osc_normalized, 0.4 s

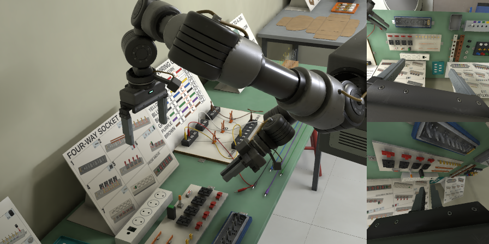R 391 213 159, 47 65 -60, -77 63 8, 15. L 450 471 429, 0 0 -100, 0 100 0, 110. Base. Camera -252 1170 998, 56 -67 -49, -78 -62 -5

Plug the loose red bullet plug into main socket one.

[-0.110, -0.181, -0.262, -0.190, 0.229, 0.096, 0.74, 0.000, 0.000, 0.000, 0.000, 0.000, 0.000, -1.00, 0.000, 0.000, 0.000]
